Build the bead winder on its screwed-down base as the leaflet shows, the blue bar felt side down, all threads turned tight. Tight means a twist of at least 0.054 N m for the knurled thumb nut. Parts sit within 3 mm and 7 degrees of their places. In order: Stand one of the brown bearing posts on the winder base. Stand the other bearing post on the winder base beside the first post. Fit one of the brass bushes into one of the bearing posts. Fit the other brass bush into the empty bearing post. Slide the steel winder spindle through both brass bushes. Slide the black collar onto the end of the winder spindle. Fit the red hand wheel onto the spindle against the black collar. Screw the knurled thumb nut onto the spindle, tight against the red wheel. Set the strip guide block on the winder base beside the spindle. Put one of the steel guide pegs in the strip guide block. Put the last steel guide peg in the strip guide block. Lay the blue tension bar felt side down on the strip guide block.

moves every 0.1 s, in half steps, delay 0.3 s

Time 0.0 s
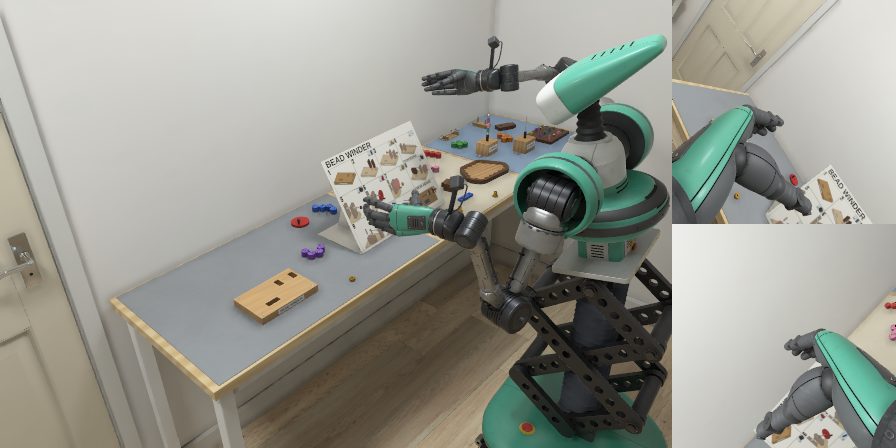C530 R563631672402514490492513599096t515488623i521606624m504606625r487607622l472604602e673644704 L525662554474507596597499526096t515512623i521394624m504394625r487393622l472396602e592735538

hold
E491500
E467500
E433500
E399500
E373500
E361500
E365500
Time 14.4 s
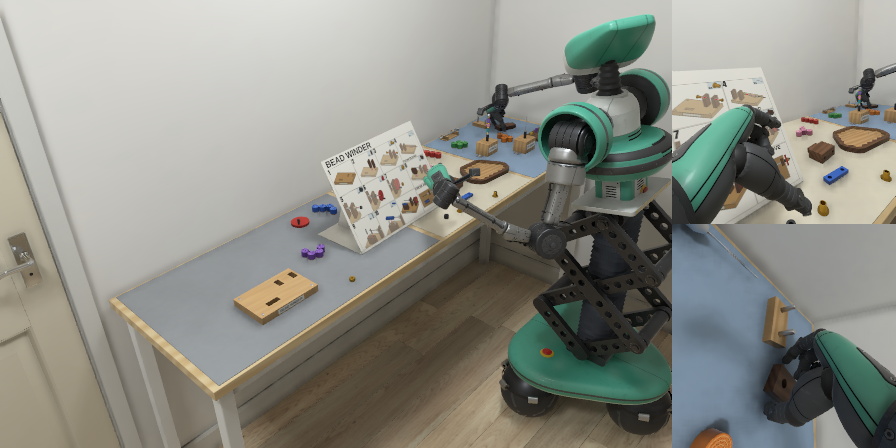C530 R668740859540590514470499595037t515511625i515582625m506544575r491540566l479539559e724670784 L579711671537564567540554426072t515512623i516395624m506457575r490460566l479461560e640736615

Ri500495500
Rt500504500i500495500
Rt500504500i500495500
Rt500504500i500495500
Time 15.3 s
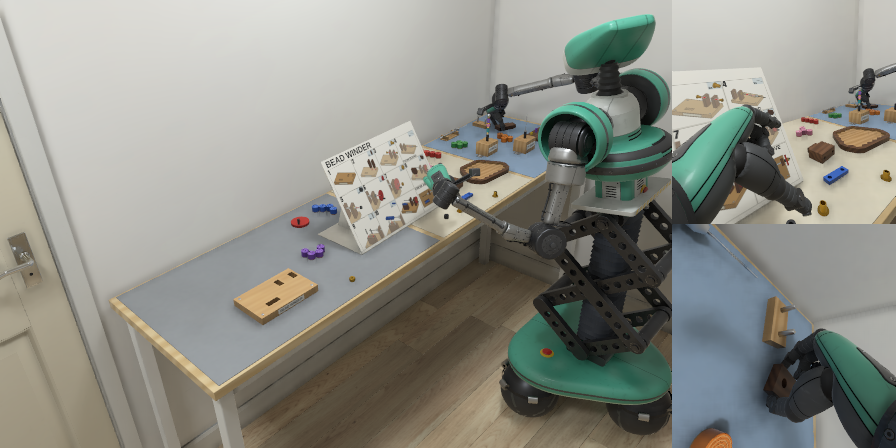C530 R668740859540590514470499595024t515519625i515572626m506544575r491540566l479539559e724670784 L579711671537564567540554426072t515512623i516395624m506457575r490460566l479461560e640736615

Rt501513498i502486497m500500497r499500497l501501497
Rm500500497
Rm500500497r500500497l500500498
Ri501486497m500500497r500501497l500500498 E501500
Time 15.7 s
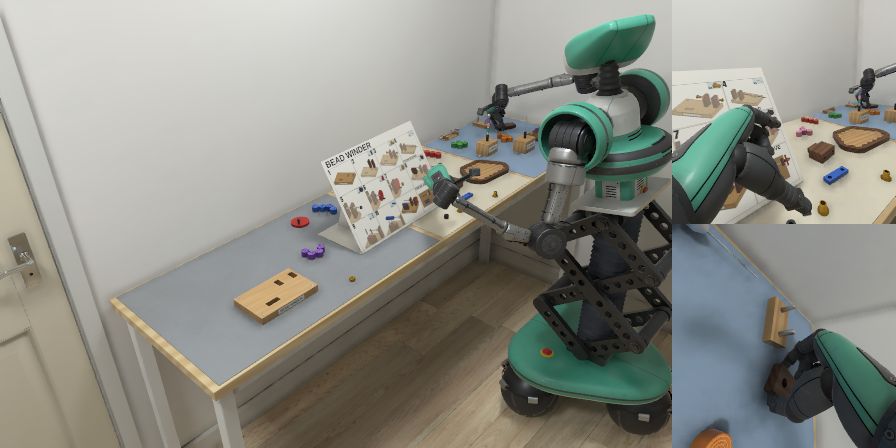C530 R668740859540590514470499595022t515521624i515571625m506544572r491540563l479539557e724670784 L579711671537564567540554426072t515512623i516395624m506457575r490460566l479461560e640736615

E515499
Rt501514497m500500497r500501497l500501498 E541497
E575495
Rm500500497r500501498l500501498 E608493
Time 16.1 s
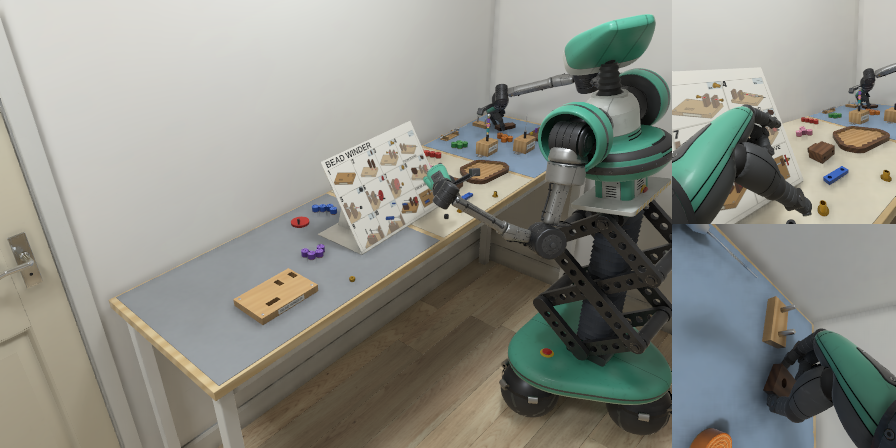C530 R668740859540590514470499595022t515520624i516570626m506544568r490540560l479540554e724670784 L579711671537564567540554426072t515512623i516395624m506457575r490460566l479461560e640736615

E634491
E651490
R501500498m500501499r499501499 E657490
E651490
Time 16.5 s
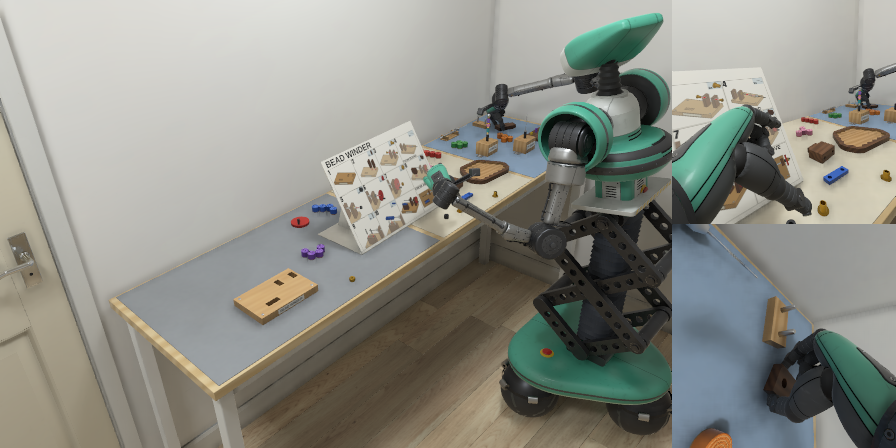C530 R668740859540590514470499595022t515521624i515570626m506544565r490541557l478541552e724670784 L579711671537564567540554426072t515512623i516395624m506457575r490460566l479461560e640736615

E634491
E606493
E570496
hold
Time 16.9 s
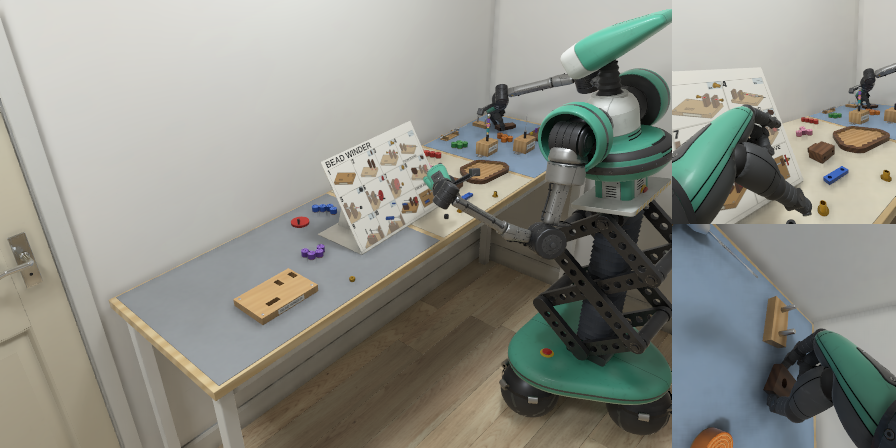C530 R668740859540590514470498595022t515521624i515570626m506545563r490542556l478541551e724670784 L579711671537564567540554426072t515512623i516395624m506457575r490460566l479461560e640736615

hold
hold
hold
hold
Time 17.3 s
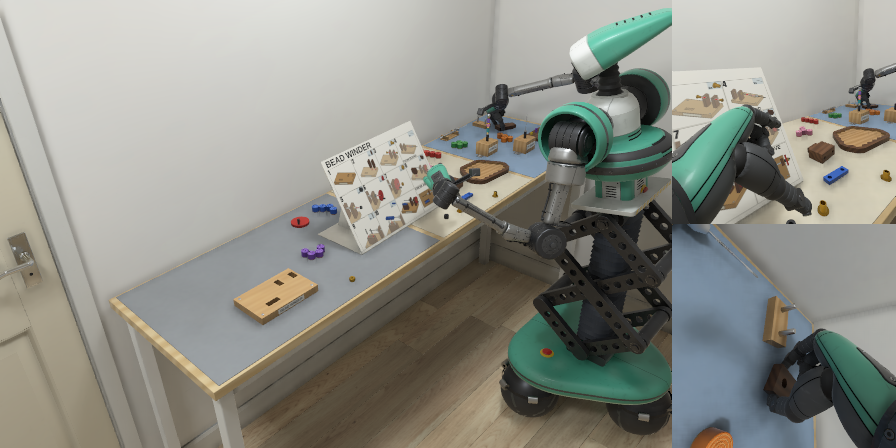C530 R668740859540590514470498595022t515521624i515570626m506545563r490543556l478541551e724670784 L579711671537564567540554426072t515512623i516395624m506457575r490460566l479461560e640736615

hold
R500496500
R500474500
R499446498
R489422487496498506500
R474412473491494512500
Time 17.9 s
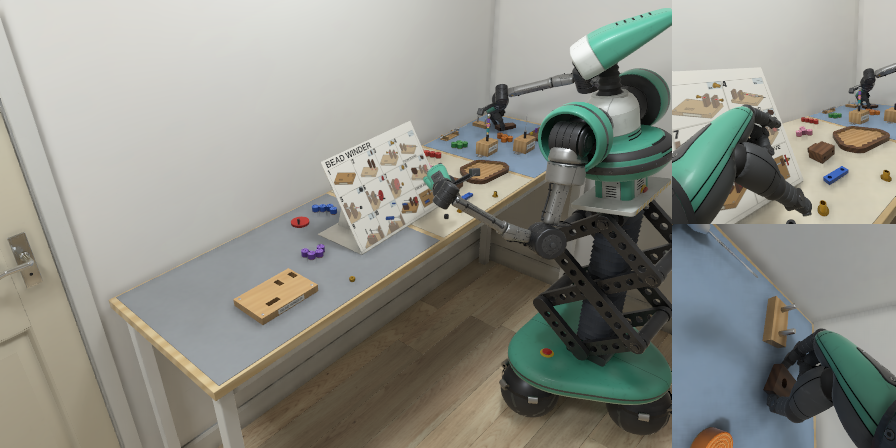C530 R668740859540590514470499595022t515521624i515570626m506545563r490543556l478541551e724670784 L579711671537564567540554426072t515512623i516395624m506457575r490460566l479461560e640736615

R459420457486488520500
R446436443483486525500
R441446436480484528500
R441448436481484530500
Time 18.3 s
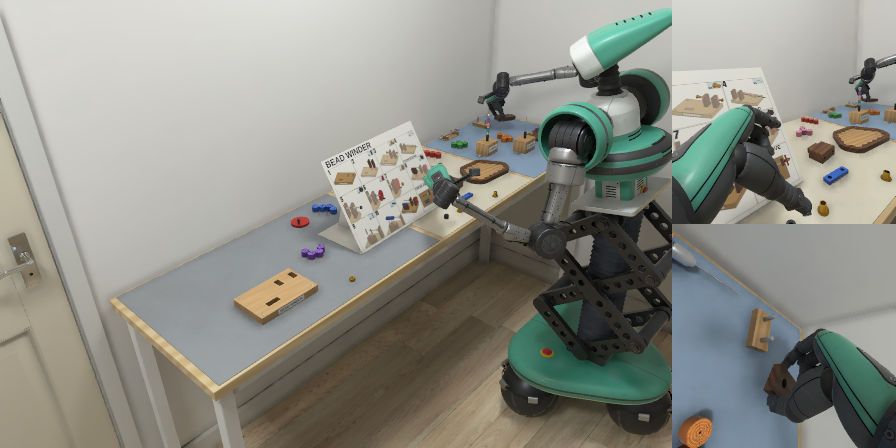C530 R665726856536592512468500595022t515521624i515570626m506545563r490543556l478541551e728664784 L579711671537564567540554426072t515512623i516395624m506457575r490460566l479461560e640736615

R444446439482484532500
R450442443482486532500
R456438448484488533500
R462434454487488534500e529488498
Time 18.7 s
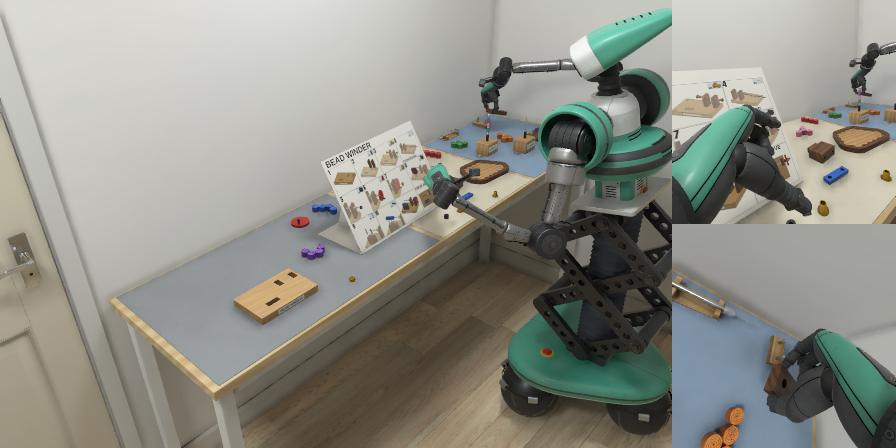C530 R653714843517599503457504590022t515521624i515570626m506545563r490543556l478541551e733660785 L579711671537564567540554426072t515512623i516395624m506457575r490460566l479461560e640736615

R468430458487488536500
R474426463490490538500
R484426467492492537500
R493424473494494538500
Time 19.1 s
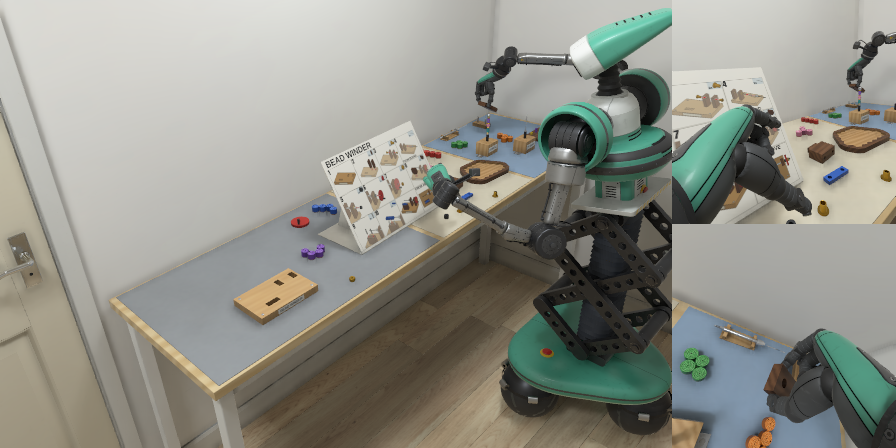C530 R642702832493600493448502585022t515521624i515570626m506545563r490543556l478541551e738659784 L579711671537564567540554426072t515512623i516395624m506457575r490460566l479461560e640736615

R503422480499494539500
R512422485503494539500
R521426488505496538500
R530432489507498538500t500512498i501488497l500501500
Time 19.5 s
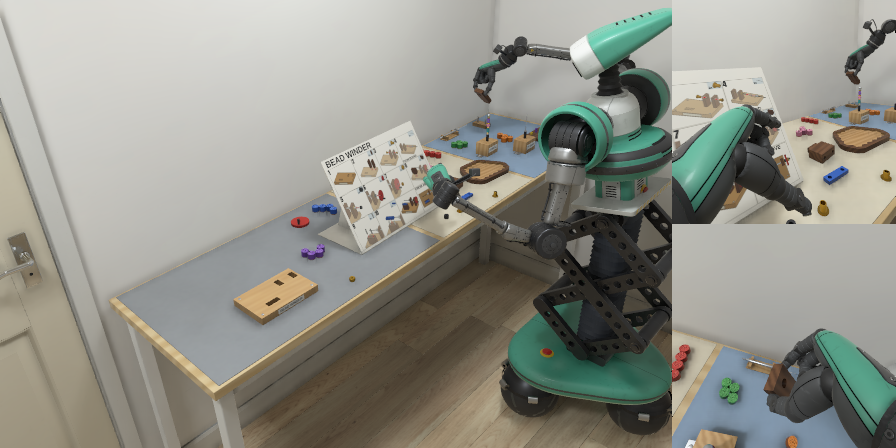C530 R637686825468594487444492582022t515521624i515570626m506545563r490543556l478541551e746658784 L579711671537564567540554426072t515512623i516395624m506457575r490460566l479461560e640736615

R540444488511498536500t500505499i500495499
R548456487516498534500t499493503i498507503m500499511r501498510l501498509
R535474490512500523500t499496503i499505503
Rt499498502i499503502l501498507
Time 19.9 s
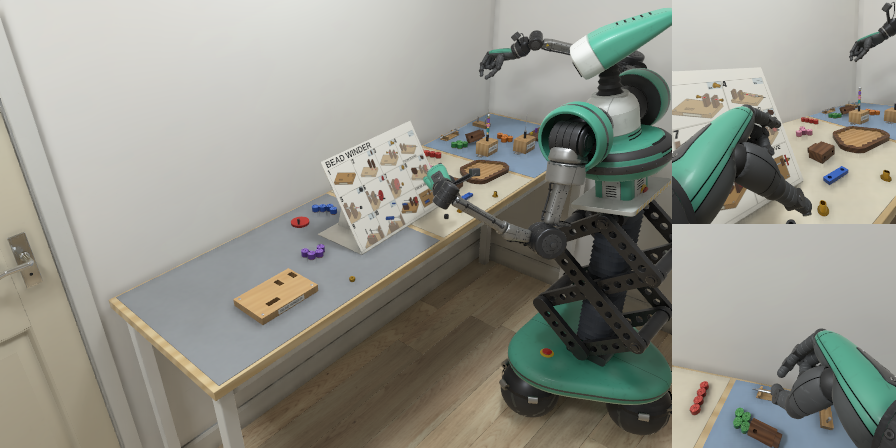C530 R640671822444582489446474580002t516534622i517557623m506545563r490543556l478541551e758660781 L579711671537564567540554426072t515512623i516395624m506457575r490460566l479461560e640736615

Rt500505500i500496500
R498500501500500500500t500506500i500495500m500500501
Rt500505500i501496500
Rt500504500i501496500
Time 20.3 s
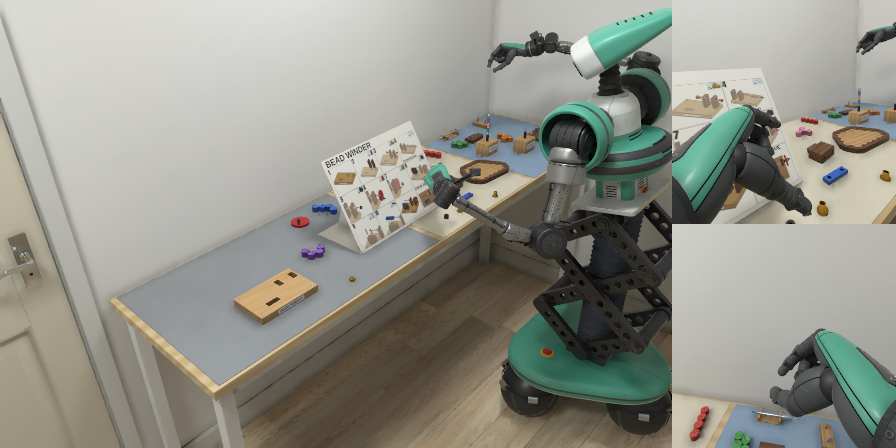C530 R646664820431572495451458577007t515530624i516561625m506543573r491540565l479539559e769663777 L579711671537564567540554426072t515512623i516395624m506457575r490460566l479461560e640736615

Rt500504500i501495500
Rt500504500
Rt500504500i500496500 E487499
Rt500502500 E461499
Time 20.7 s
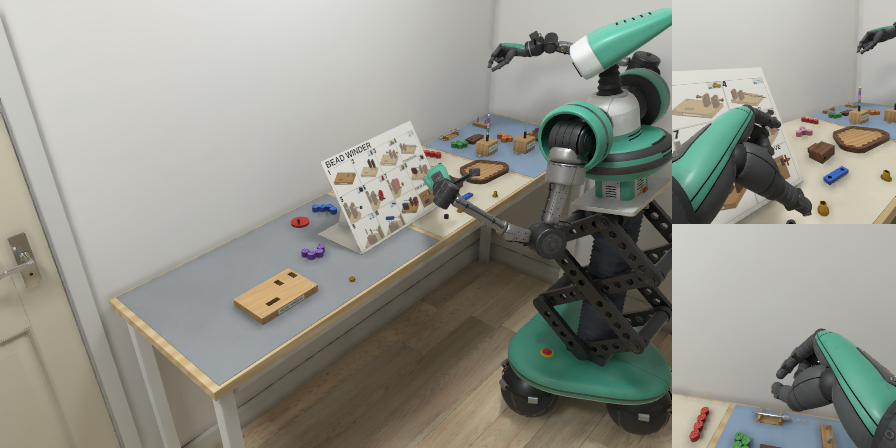C530 R646664820431572495451458577000t515537624i516556625m506543574r491541566l479539559e769663777 L579711671537564567540554426072t515512623i516395624m506457575r490460566l479461560e640736615

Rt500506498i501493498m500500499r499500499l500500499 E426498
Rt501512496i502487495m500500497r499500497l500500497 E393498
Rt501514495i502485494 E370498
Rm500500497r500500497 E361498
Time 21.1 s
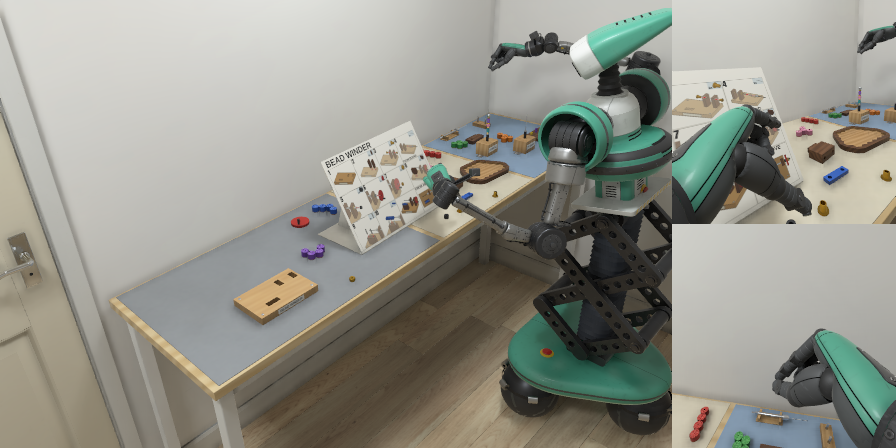C530 R646664820431572495451458577000t515540625i516553626m506543574r491541566l479539559e769663777 L579711671537564567540554426072t515512623i516395624m506457575r490460566l479461560e640736615

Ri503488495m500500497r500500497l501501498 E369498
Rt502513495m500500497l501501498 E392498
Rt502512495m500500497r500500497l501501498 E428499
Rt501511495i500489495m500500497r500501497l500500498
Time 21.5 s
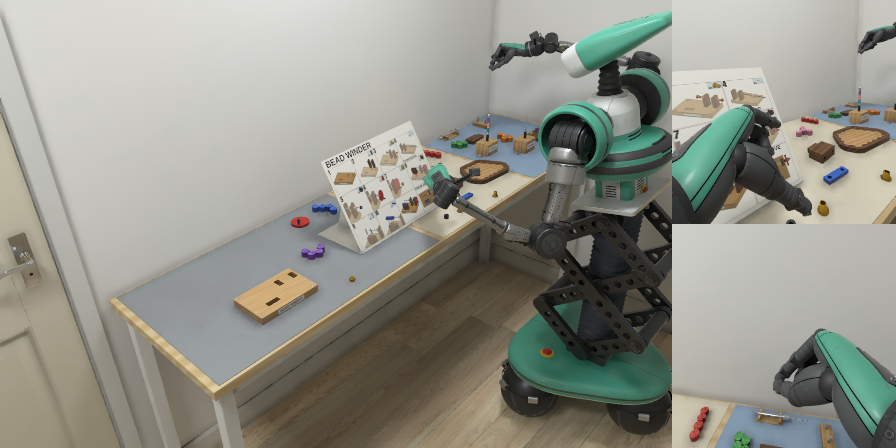C530 R646664820431572495451458577000t515541624i517550625m506544571r490540563l479539557e769663777 L579711671537564567540554426072t515512623i516395624m506457575r490460566l479461560e640736615

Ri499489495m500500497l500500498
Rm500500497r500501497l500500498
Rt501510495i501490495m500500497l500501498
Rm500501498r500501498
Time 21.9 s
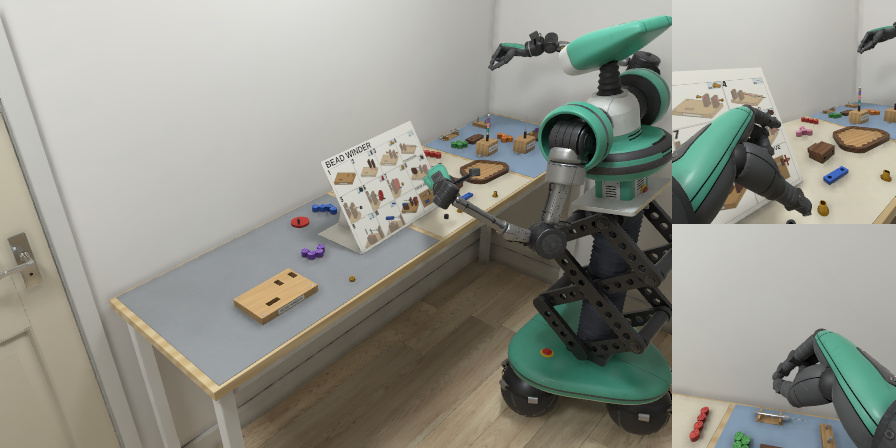C530 R646664820431572495451458577000t515541624i520550625m506544567r490541560l479540554e769663777 L579711671537564567540554426072t515512623i516395624m506457575r490460566l479461560e640736615

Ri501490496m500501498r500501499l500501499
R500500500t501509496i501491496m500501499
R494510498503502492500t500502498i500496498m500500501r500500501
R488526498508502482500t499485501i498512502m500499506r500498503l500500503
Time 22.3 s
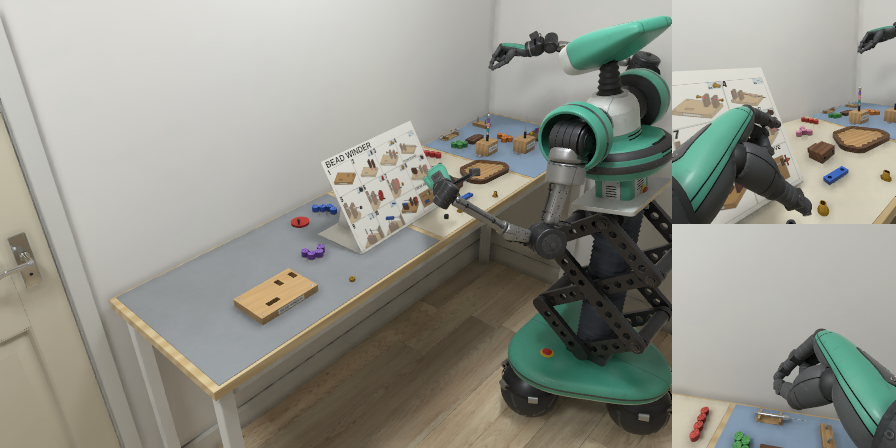C530 R646664820431572495451458577000t515541623i519551625m506544563r490542557l478541552e769663777 L579711671537564567540554426072t515512623i516395624m506457575r490460566l479461560e640736615

R480540497511502472500t499469501i498531503m500499509r500500505l501498504
R475550498513504468500t499468501i497535501m500501507r500499505l501498507
R473554499516506465500t500479500i497524499m500500506
R473554497516506465500t500492500i497509498r500500502l500499504
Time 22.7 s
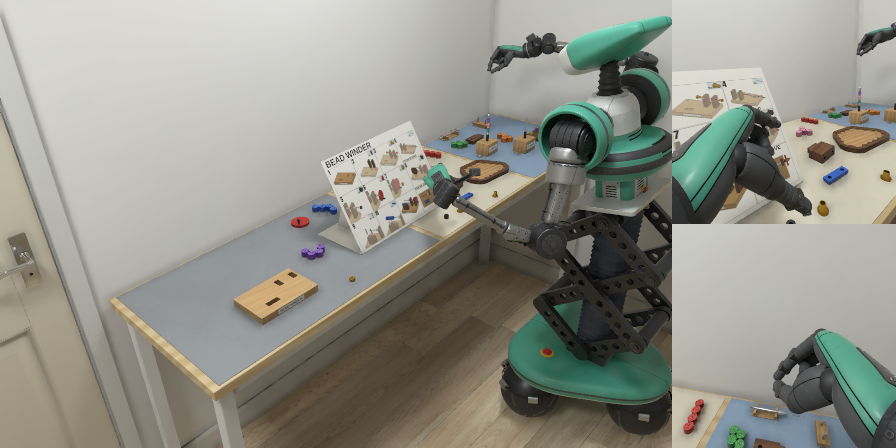C530 R645668820437578499449460576000t515535623i519556626m506544566r490541558l478541553e767662778 L579711671537564567540554426072t515512623i516395624m506457575r490460566l479461560e640736615

R473554497516504465500r500500502
R473554497514504465500i499499500r500500502
R473556497515504463500t501501500i500499500r500500502
R473556497517504463500r500500502
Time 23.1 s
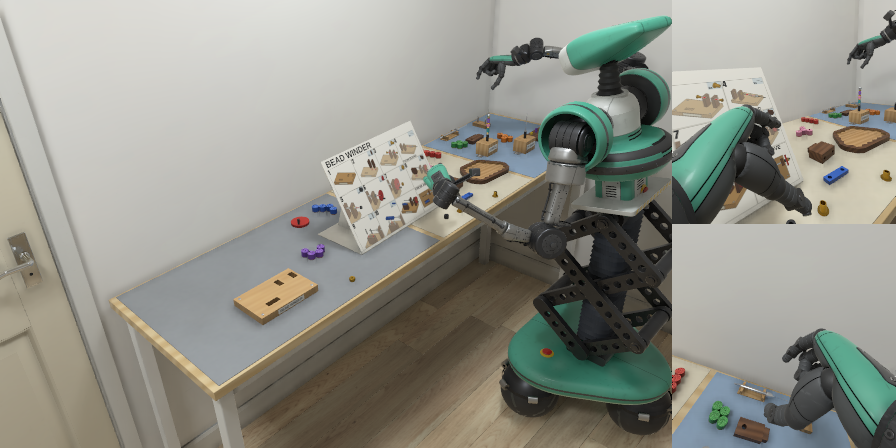C530 R640680820458590509442466574041t514509624i516585626m506544574r490541563l479539559e758661782 L579711671537564567540554426072t515512623i516395624m506457575r490460566l479461560e640736615

R473556497516504465500i500499500
R473556497516504465500e429490504
R473556497516506465500t500501501
R473556497516506465500i500499500
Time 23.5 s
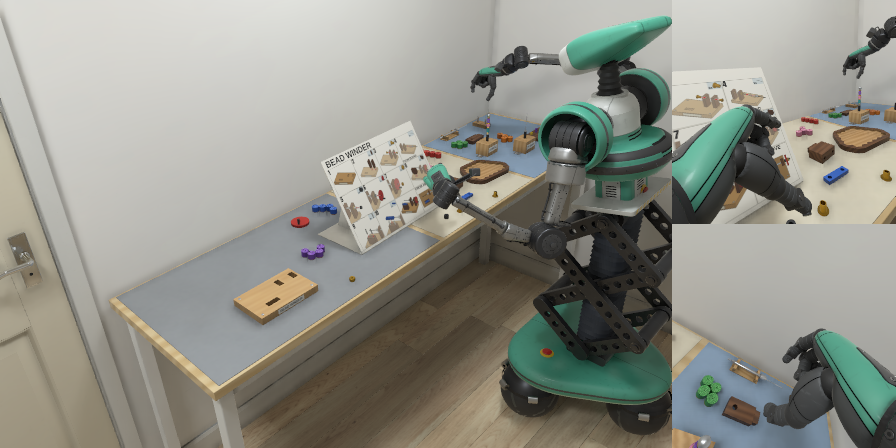C530 R636692820483597520436474572040t515509624i515584626m506544574r490541565l478539560e746660784 L579711671537564567540554426072t515512623i516395624m506457575r490460566l479461560e640736615

R472560495514504465500
R472560495514504465500t500501500
R474560495516504465500
R473560497516504465500
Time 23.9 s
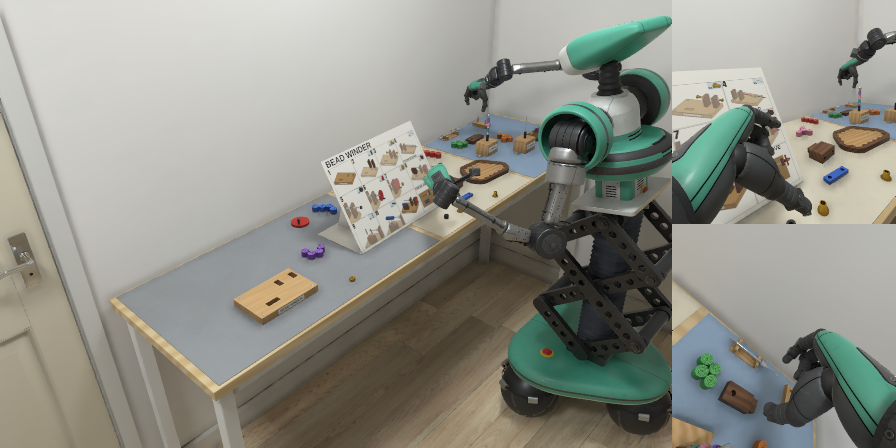C530 R631703820508595530433483572039t515510625i515583626m506544574r490541566l479539560e731659784 L579711671537564567540554426072t515512623i516395624m506457575r490460566l479461560e640736615

R473562497514504465500
R473560497514504465500
R480550497512502470500
R484536497509502480500
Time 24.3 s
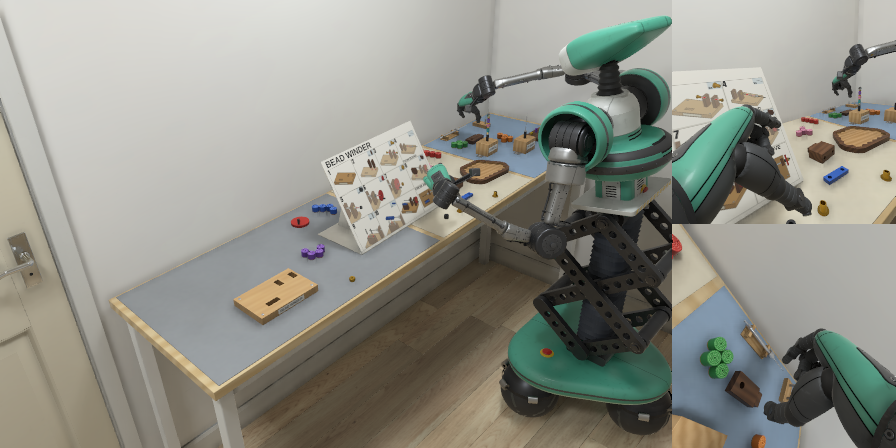C530 R626716820533586539432492573038t515511624i515583626m506544574r490541566l479539560e714661781 L579711671537564567540554426072t515512623i516395624m506457575r490460566l479461560e640736615

R492520499506502489500
hold
hold
hold
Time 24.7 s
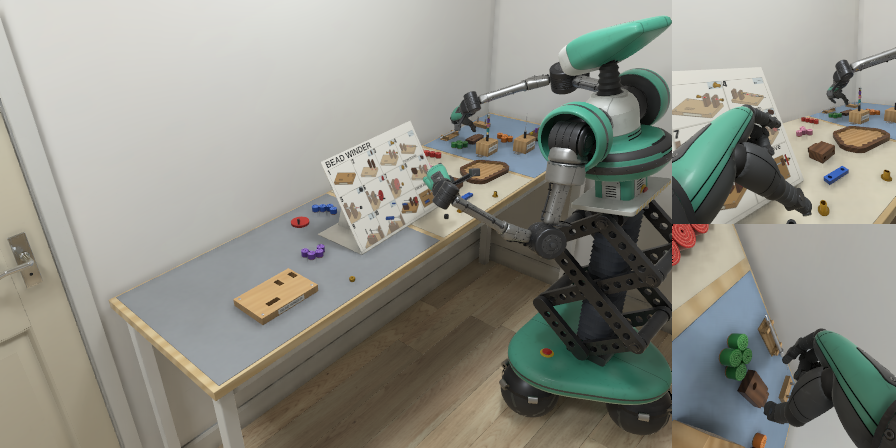C530 R623725820549575544433500575038t515511624i515583626m506544574r490541566l479539560e699666774 L579711671537564567540554426072t515512623i516395624m506457575r490460566l479461560e640736615

R512524508502498501500
R523548518
R530562525503498499500
R526556523502498501500
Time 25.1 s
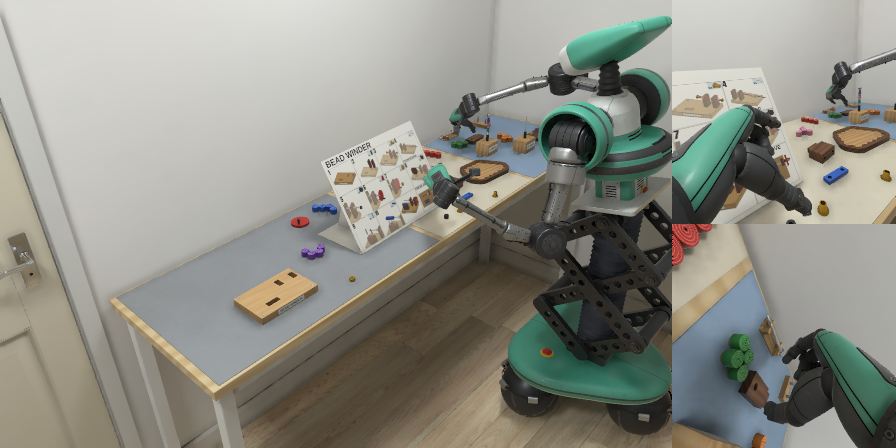C530 R623725820550574545433500575038t515511624i515583626m506544574r490541566l479539560e697667773 L579711671537564567540554426072t515512623i516395624m506457575r490460566l479461560e640736615

R521546518
R515530511
R507514504
R502504501
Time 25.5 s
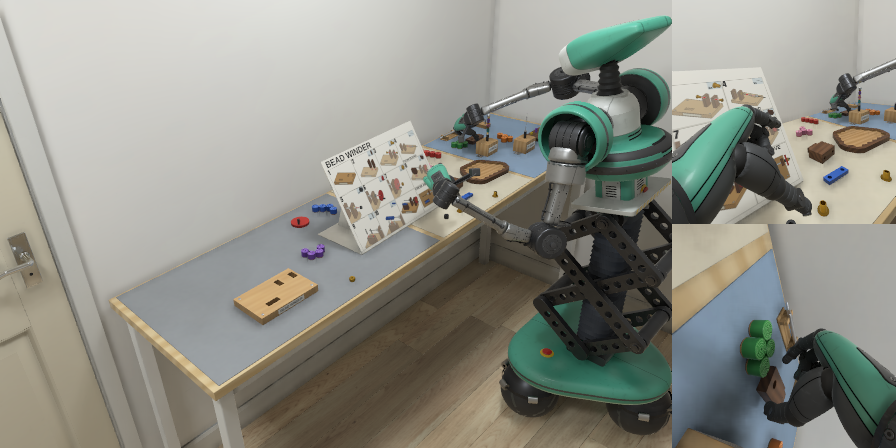C530 R628737825549574547432499573038t515511624i515583626m506544574r490541566l479539560e700671775 L579711671537564567540554426072t515512623i516395624m506457575r490460566l479461560e640736615

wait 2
Rt500504500i500497500
hold
Rt500504500i500496500
Rt500504500i500495500
Rt500504500i500495500
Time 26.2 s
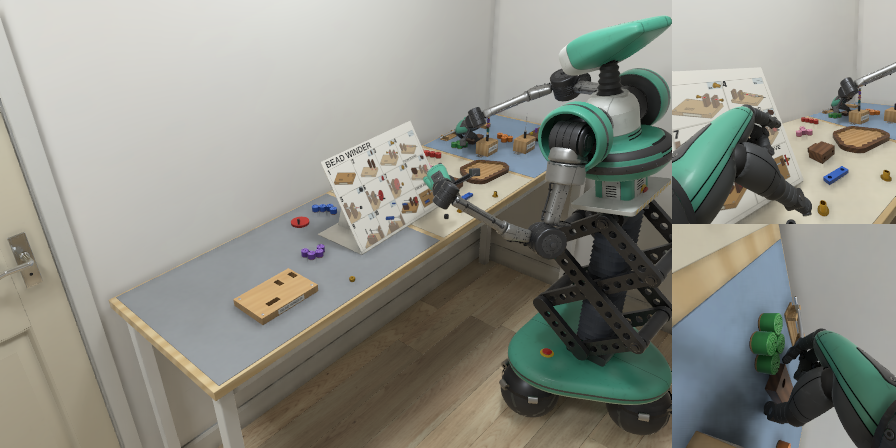C530 R630740826549574547432499573037t515511624i515583626m506544574r490541566l479539560e702673776 L579711671537564567540554426072t515512623i516395624m506457575r490460566l479461560e640736615

Rt500504500i500494500
Rt500504500i500494500
Rt500504500i500493500
Rt500504500i500493500
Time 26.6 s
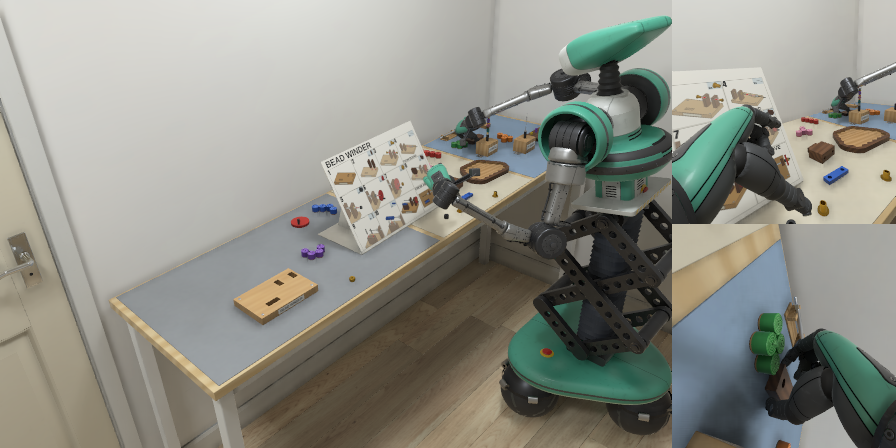C530 R630740826549574547432499573029t515516624i515577626m506544574r490541566l479539560e702673776 L579711671537564567540554426072t515512623i516395624m506457575r490460566l479461560e640736615

Rt500501500i500496499
Rt500507499i500492498m500500499r500500499l500500499
Rt501512498i501488497m500500497r500500497l501500497
Rt501515497i501487497
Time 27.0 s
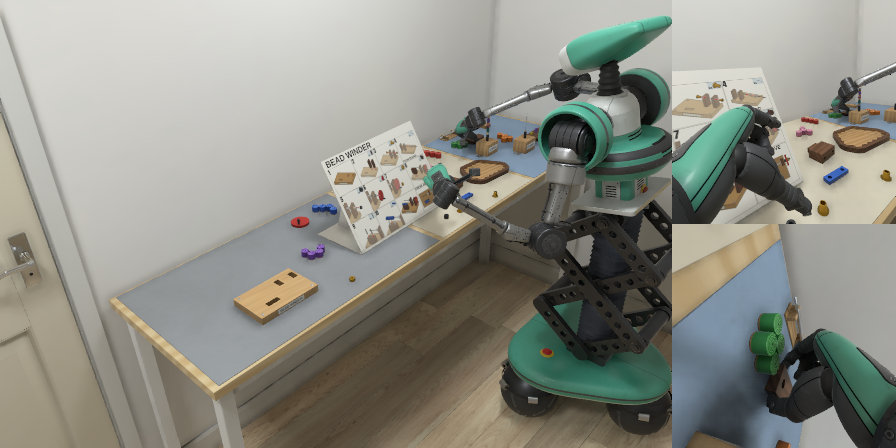C530 R630740826549574547432499573023t515519625i515571626m506544574r490541566l479539560e702673776 L579711671537564567540554426072t515512623i516395624m506457575r490460566l479461560e640736615

Rt501516497i502486497m500500497r500500497
Rt501515497m500500497r500500497l501501497
Rm500500497
Rm500500497r500500497
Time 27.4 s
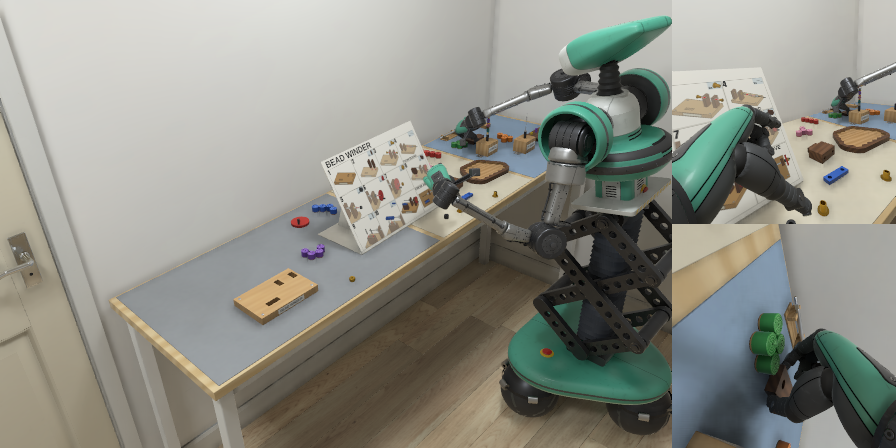C530 R630740826549574547432499573022t515520624i515570626m506544572r490541563l479539557e702673776 L579711671537564567540554426072t515512623i516395624m506457575r490460566l479461560e640736615

R500486500t501514497m500500497r500500497l500500498
R500460500
R497432495497500503500m500500497r499501497l500500498
R493416483489498509500
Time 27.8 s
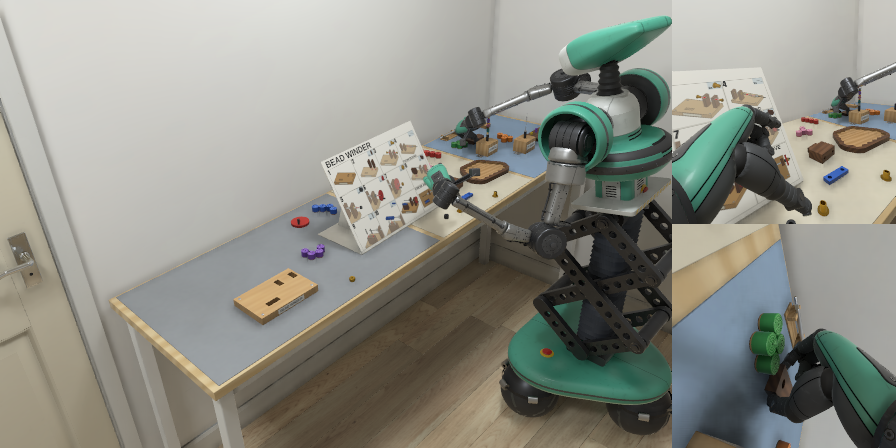C530 R630740826549574547432499573022t515520624i515570626m506544568r490541560l479540554e702673776 L579711671537564567540554426072t515512623i516395624m506457575r490460566l479461560e640736615

R489418471480496514500
R484436459474496521500m500501498r500501499l500501499
R482454454469494523500
R482460454469494523500
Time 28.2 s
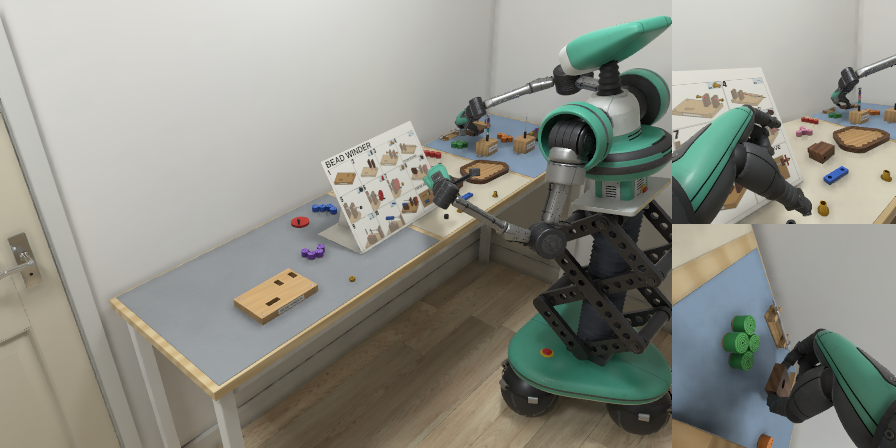C530 R629728825547576545432499573022t515521624i515570626m506544565r490541557l479540552e705667777 L579711671537564567540554426072t515512623i516395624m506457575r490460566l479461560e640736615

R483458456469496523500
R484454459468496525500
R489452465470496528500
R491448472471498528500t500514497r500501499l500501500
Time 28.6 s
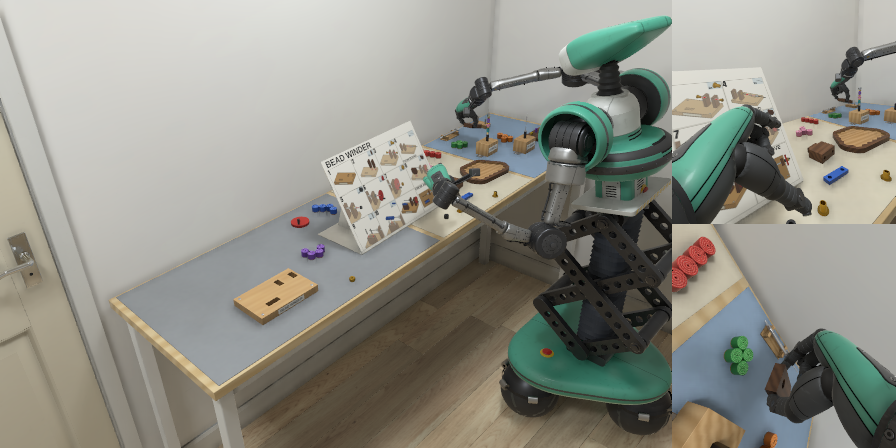C530 R625718815532590529429502570022t515521624i515570626m506545563r490542556l478541551e711662780 L579711671537564567540554426072t515512623i516395624m506457575r490460566l479461560e640736615

R494446479473500531500
R499440485475500532500
R503438492478500533500
R507436498480502533500
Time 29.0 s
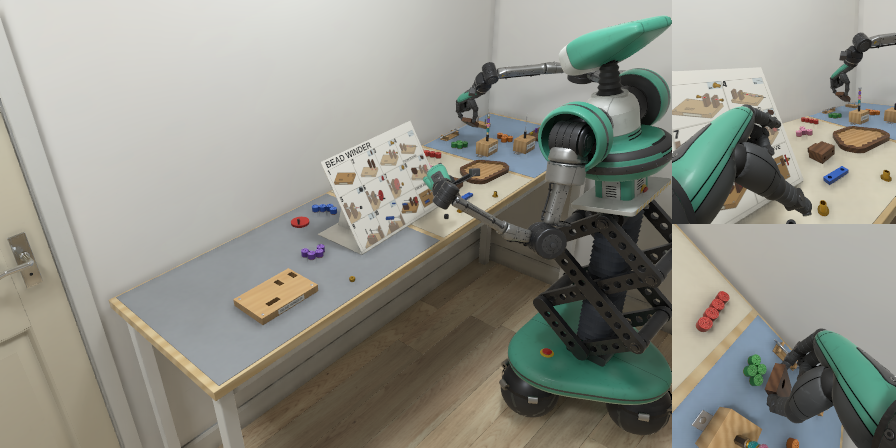C530 R621709807513599510426503568022t515521624i515570626m506545563r490542556l478541551e718661782 L579711671537564567540554426072t515512623i516395624m506457575r490460566l479461560e640736615

R513436504482504536500
R521432511483504537500
R530430518485504537500
R540426526489506539500
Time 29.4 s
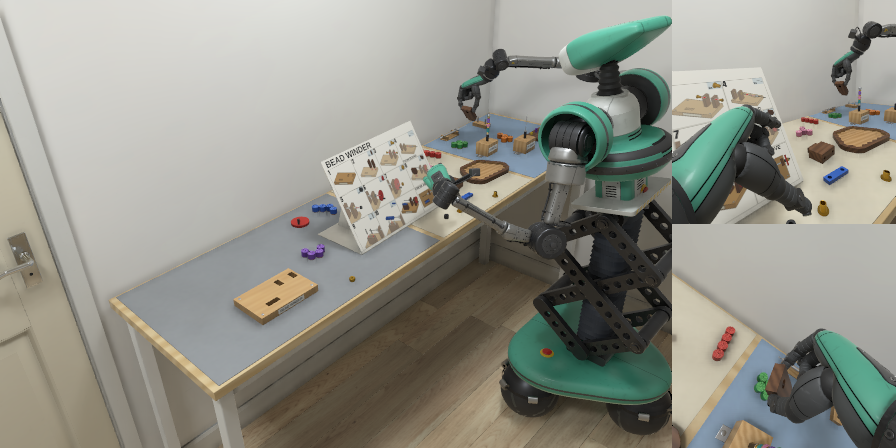C530 R620696804489599494427496568022t515521624i515570626m506545563r490543556l478542551e728661784 L579711671537564567540554426072t515512623i516395624m506457575r490460566l479461560e640736615

R549428531495508539500
R556432534498508537500
R563438532502508539500
R573446529508508539500
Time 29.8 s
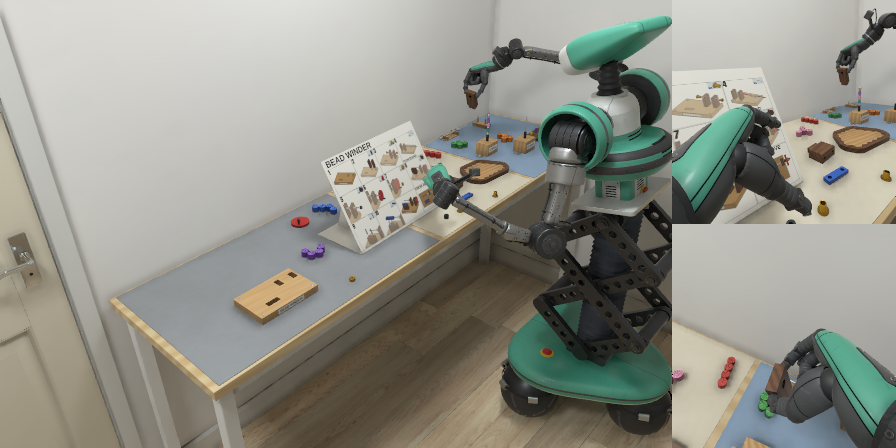C530 R625681807463592485432484571022t515521624i515570626m506545563r490543556l478542551e742662785 L579711671537564567540554426072t515512623i516395624m506457575r490460566l479461560e640736615

R578456524513508536500
R582464519516508535500
R575474515513508530500
R558484511511506523500
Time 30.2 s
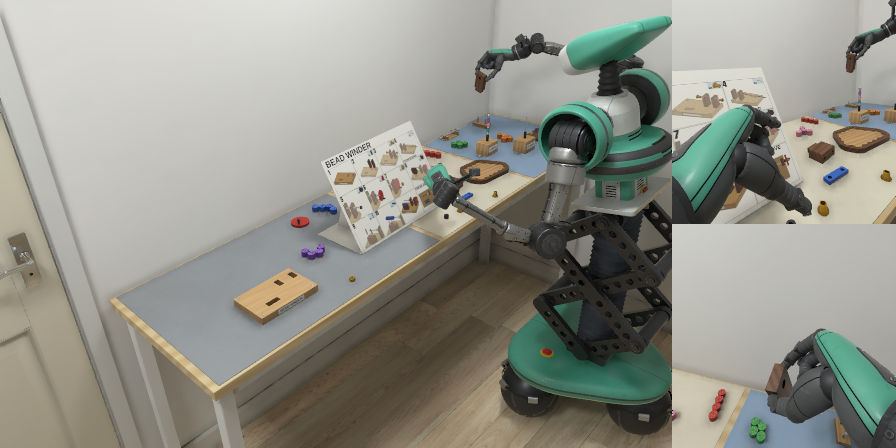C530 R637668814439578490443465574022t514521624i515570626m506545563r490543556l478542551e760665781 L579711671537564567540554426072t515512623i516395624m506457575r490460566l479461560e640736615

R534488505508502515500
R514496503
hold
hold
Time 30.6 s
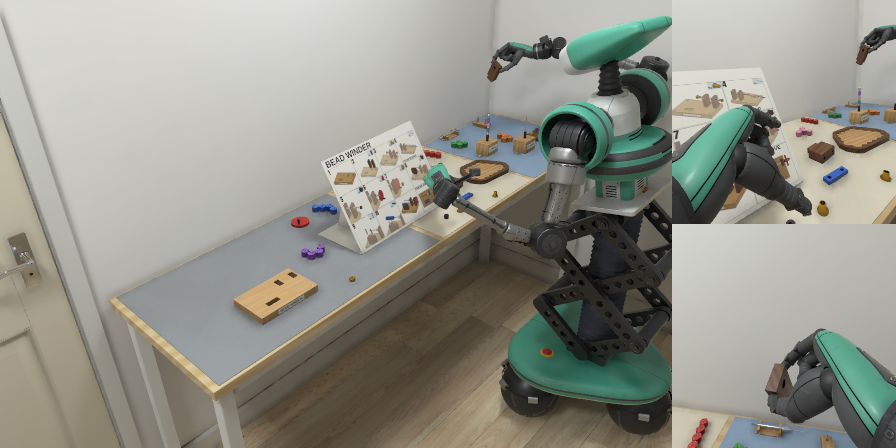C530 R652662817423564501457447573022t514521624i515570626m506545563r490543556l478542551e777666773 L579711671537564567540554426072t515512623i516395624m506457575r490460566l479461560e640736615

hold
hold
hold
R501498503
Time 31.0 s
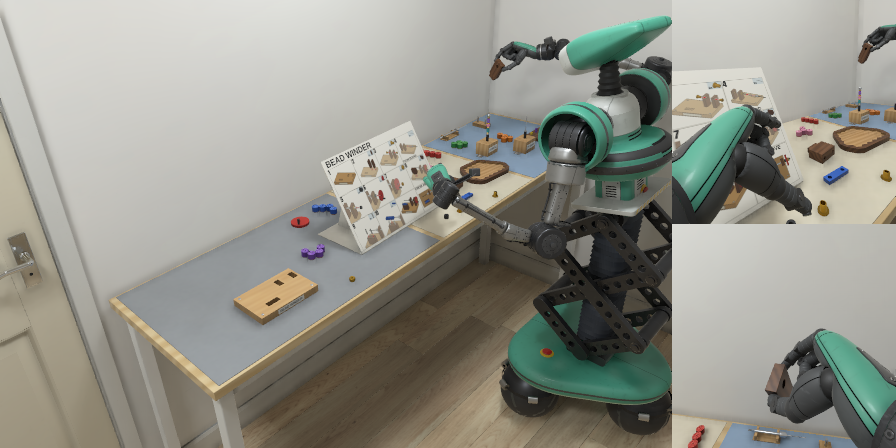C530 R653661818421562502458444572022t514521624i515570626m506545563r490543556l478542551e779666772 L579711671537564567540554426072t515512623i516395624m506457575r490460566l479461560e640736615

hold
hold
hold
L517484525493506496500t500495501i499505501
Rt502514498 L533470553485510493500t500489501i499511501
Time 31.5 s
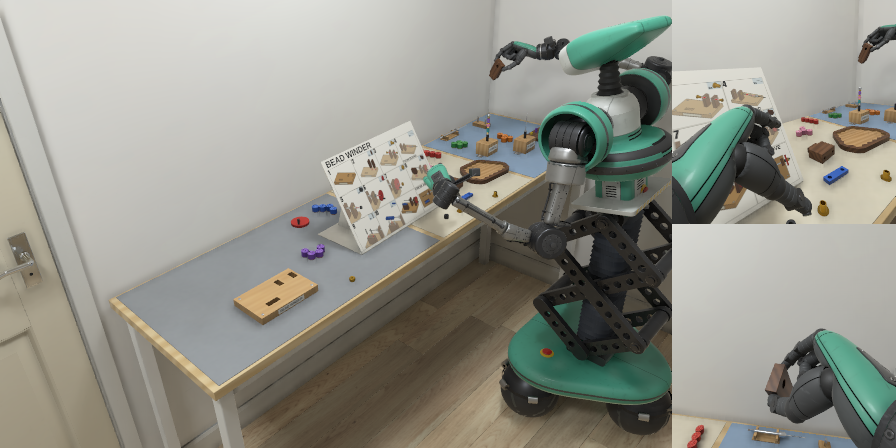C530 R653661818421562502458444572022t514521624i515570626m506545563r490543556l478542551e779666772 L579711671537564567540554426072t515512623i516395624m506457575r490460566l479461560e640736615

L544458576480514491500t500489501i500512501
L550454584476516490500t500487500i500513500
L554452590473518491500t500488500i500513500
L555458593471516492500t500487500i500513500
